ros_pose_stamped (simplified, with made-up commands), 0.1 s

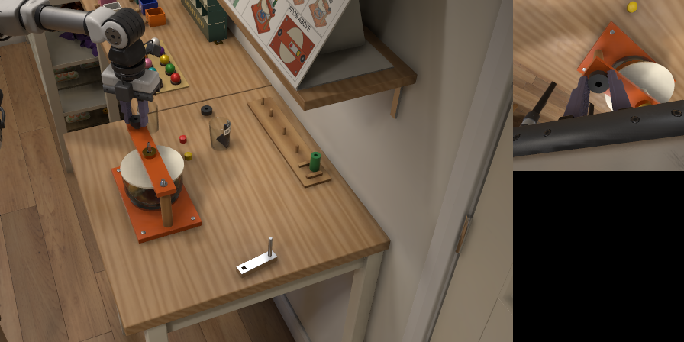R 566 104 154, 0 0 -100, 76 -64 0, 27. Base. Camera 344 -1037 1028, 30 68 -67, 92 -40 2
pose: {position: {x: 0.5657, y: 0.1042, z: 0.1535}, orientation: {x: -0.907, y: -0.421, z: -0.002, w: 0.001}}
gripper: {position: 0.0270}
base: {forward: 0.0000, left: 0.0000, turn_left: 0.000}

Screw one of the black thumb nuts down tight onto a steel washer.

pose: {position: {x: 0.5643, y: 0.1030, z: 0.1525}, orientation: {x: -0.983, y: -0.185, z: 0.002, w: -0.001}}
gripper: {position: 0.0003}
base: {forward: 0.0001, left: 0.0001, turn_left: 0.000}
